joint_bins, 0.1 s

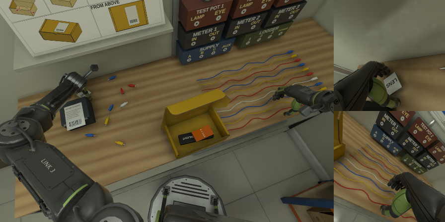R joints 40 48 -31 104 56 -76 7, 523 -249 923, 0 -1 -100, 90 44 -1, 57, tips 15 10 124, 21 83 125, 4 83 125, -12 84 122, -28 86 109. L joints 80 68 -110 65 57 -50 84, 488 642 818, -1 0 -100, -43 -90 0, 78, tips 15 0 125, 21 -94 125, 4 -93 125, -12 -94 122, -28 -95 107. Torso joints 419. Base. Camera 130 141 1539, 42 9 -90, 18 -98 -1

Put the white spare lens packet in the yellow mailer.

128 128 128 128 128 128 128 152 128 128 128 128 128 128 128 128 128 128 128 128 128 128 128 127 127 128 127 128 129 128 209 128 128 128 128 128 128 128 128 128 128 128 128 128 128 128 128 128 128 128
